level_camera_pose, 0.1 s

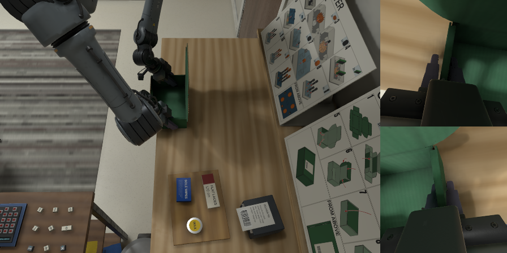R -55 1024 612, 54 84 2, 4 0 -100, 13. L -63 1016 845, 56 82 9, 4 8 -100, 20. Base. Camera 1831, 1 86 51, 100 -1 0
R486756403554584502504500400013 L484754461556582509504508400020 B500500500

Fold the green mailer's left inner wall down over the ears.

R486757403556583503504500400004 L484754461556582509504508400010
